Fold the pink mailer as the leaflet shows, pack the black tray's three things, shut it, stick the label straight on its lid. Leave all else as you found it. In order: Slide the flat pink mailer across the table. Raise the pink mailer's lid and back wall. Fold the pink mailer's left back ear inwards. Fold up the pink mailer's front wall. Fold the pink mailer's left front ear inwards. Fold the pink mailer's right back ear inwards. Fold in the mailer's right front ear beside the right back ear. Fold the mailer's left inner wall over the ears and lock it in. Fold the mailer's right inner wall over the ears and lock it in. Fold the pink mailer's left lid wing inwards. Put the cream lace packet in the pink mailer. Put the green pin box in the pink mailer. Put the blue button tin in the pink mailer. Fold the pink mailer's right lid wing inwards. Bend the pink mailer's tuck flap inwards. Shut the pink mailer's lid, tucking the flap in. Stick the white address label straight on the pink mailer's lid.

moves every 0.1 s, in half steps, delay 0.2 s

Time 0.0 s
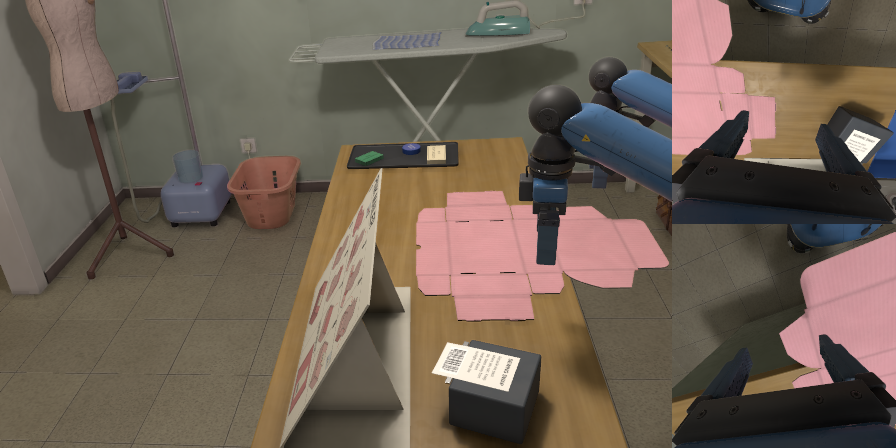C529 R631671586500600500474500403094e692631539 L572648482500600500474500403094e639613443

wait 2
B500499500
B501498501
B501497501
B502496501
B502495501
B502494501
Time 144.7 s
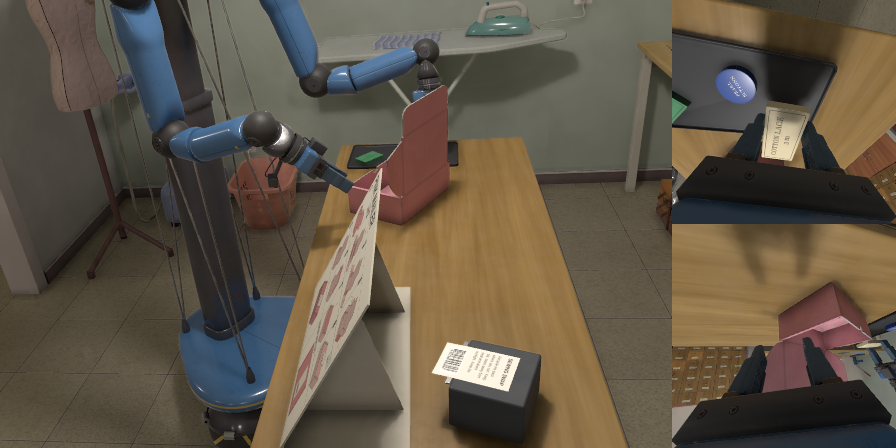C529 R490660584573567513477507597052e385638623 L552675685506595470599490486051e471635710

hold
hold
L493494496500492500500
L484488487501480501500
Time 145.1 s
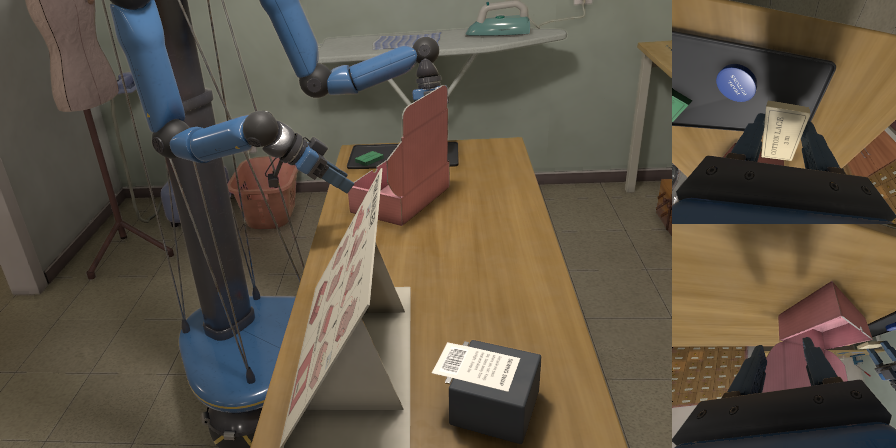C529 R490660584573567513477507597052e385638623 L552676685505595470599490486051e471635710

L473482479500468503500
L463476472499456504500
L455474469500448506500
L452474466500444506500
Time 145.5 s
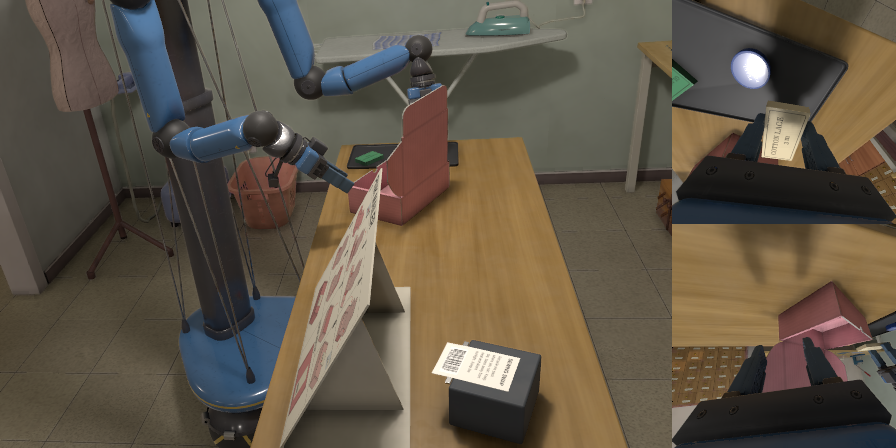C529 R490660584573567512477507597052e385638623 L548673682509595471600492505051e467636709

L453476465500444506500
L454480466499444507500
L456484468499444507500
L454486466499446507500
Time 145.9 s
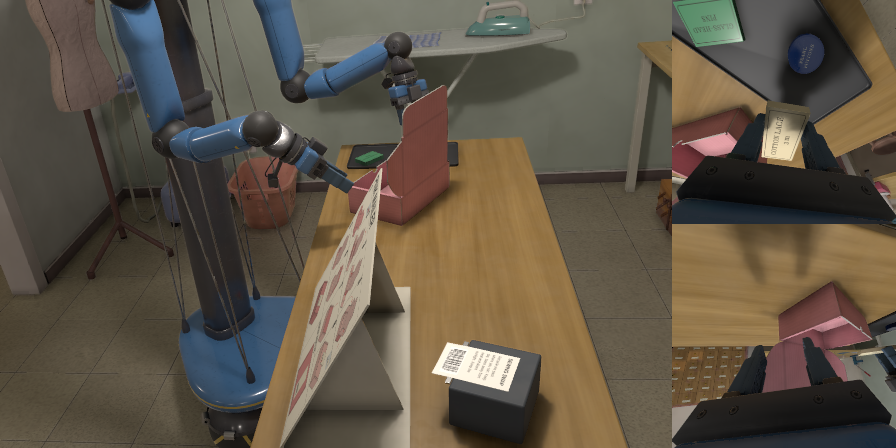C529 R490660584573567512477507597052e385638623 L536667673517596478586496550051e455638709

L452488458500452506500
L447490448499462504500
L440494433500476503500
L436498420500488503500
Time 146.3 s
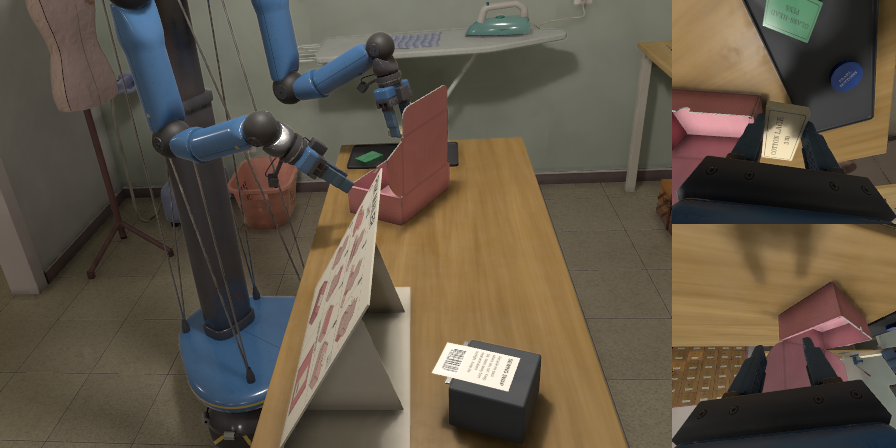C529 R490660584573567512477507597052e385638623 L526664664521597485563499578051e450638710

L440500413
L447504406
L460506398
L472510394
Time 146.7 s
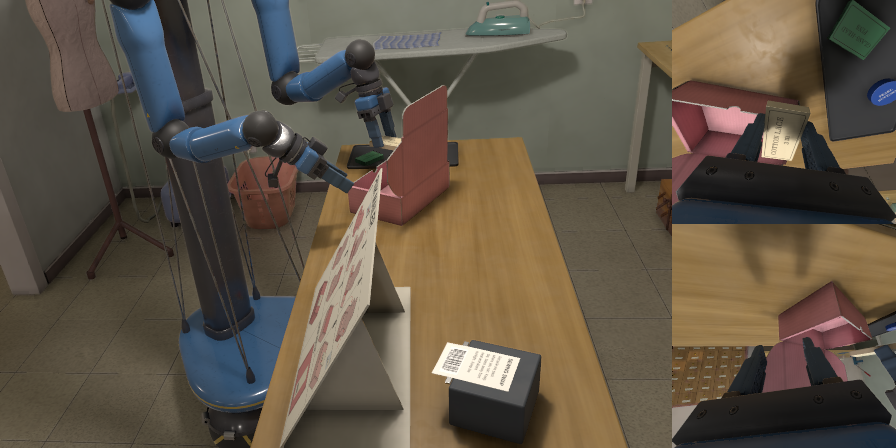C529 R490660584573567512477507597052e385638623 L513664644521597486559499581051e451638707

L482514393
L488522395
L491542412
L495562436
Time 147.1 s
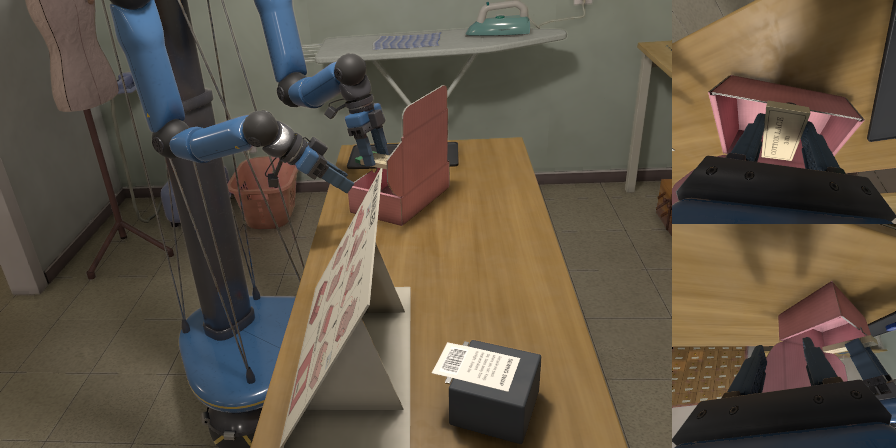C529 R490660584573567512477507597052e385638623 L508668621520597487559499581051e457636694

L497572463
L500572483
L501558496
L503540500
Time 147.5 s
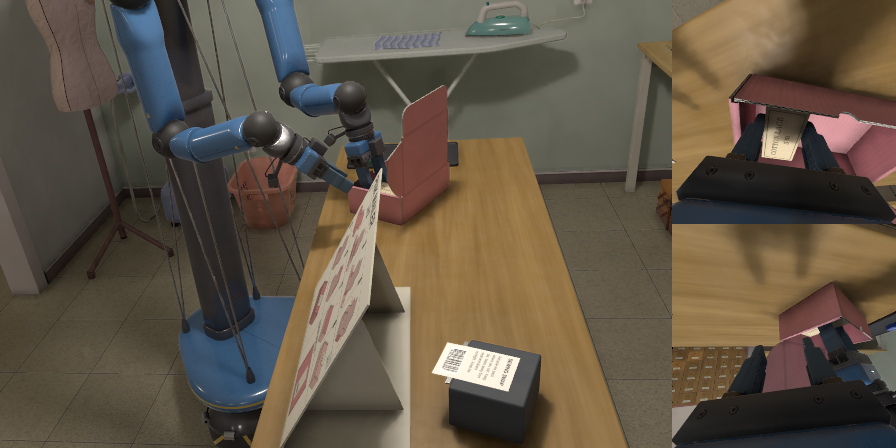C529 R490660584573567512477507597052e385638623 L507682611520597486559499581051e458635690

L501524501
L500514500499500499509
hold
hold
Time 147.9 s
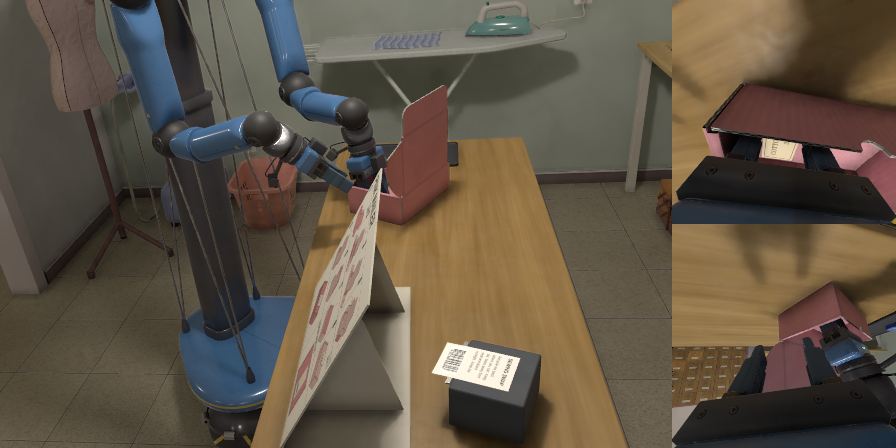C529 R490660584573567513477507597052e385638623 L507689611521597486559499581051e458635690

hold
hold
hold
L500482500
L500462503
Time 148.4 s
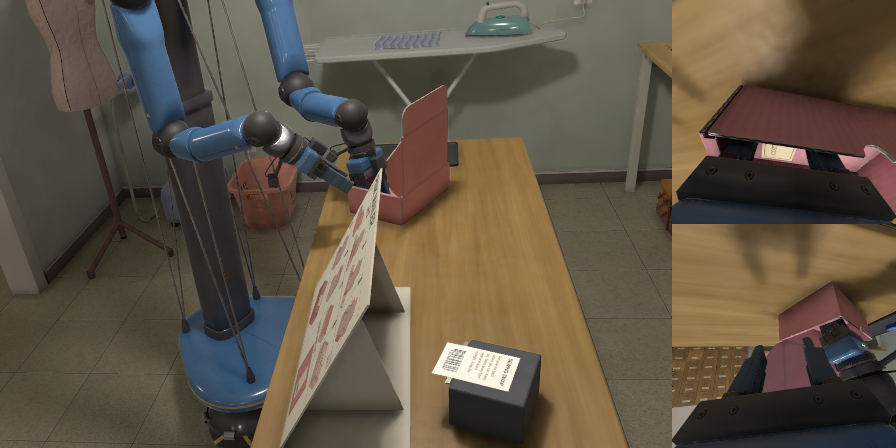C529 R490660584573567513477507597052e385638623 L507689611521597486559499581060e458635690

L501436510
L503418523
L512422545
L523438568501500501520
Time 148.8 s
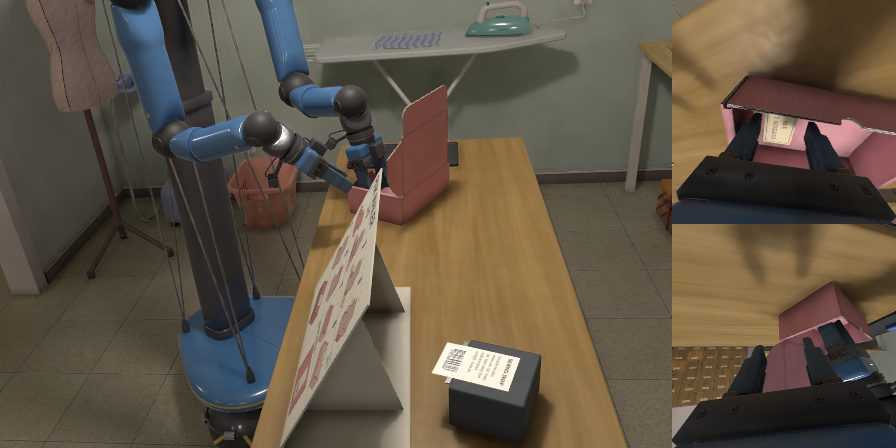C529 R490660584573567513477507597052e385638623 L508676614521597485559500581060e458635691

L537460585
L549478596
L553488600
L553490600
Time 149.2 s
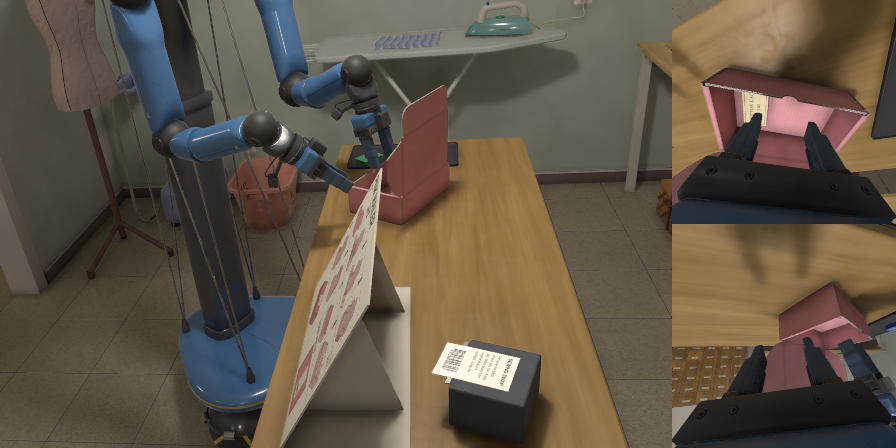C529 R490660584573567513477507597052e385638623 L515666631520597485559500581071e457637699

L547492597500496500500
L537492590500490500497
L512494573499478501500
L486496557496464504500
